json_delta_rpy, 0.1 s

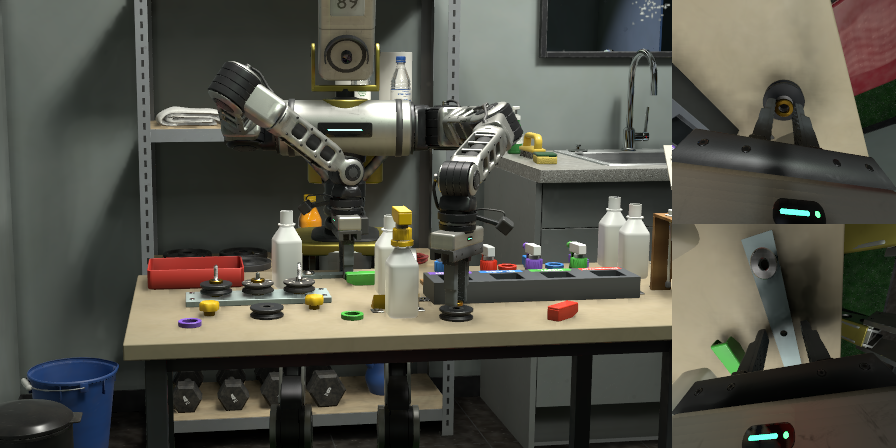R 249 4 13, 0 0 -100, -99 -14 0, 46. L 599 198 38, -1 0 -100, 83 -55 0, 25. Base. Camera 2453 14 464, -99 -1 -16, -1 100 0

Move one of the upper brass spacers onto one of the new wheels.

{"left": {"position": {"x": -0.2, "y": -0.7, "z": -1.1}, "rotation": {"roll": 0.0, "pitch": -0.4, "yaw": -0.5}, "grip": 0.36}}
